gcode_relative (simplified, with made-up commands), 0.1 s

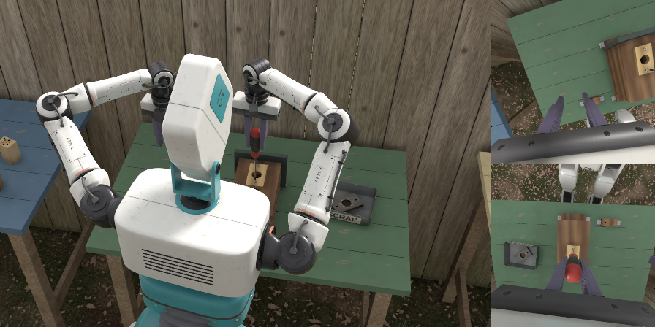R 479 -20 306, 0 0 -100, -3 100 0, 29. L 450 249 257, 0 0 -100, 0 -100 0, 46. Base. Camera -804 -384 1489, 69 21 -69, 30 -95 0

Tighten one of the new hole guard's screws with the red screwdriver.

T1 G91 G1 X-0.6 Y0.1 Z0.0 A0.0 B-0.5 C11.5 S0.0
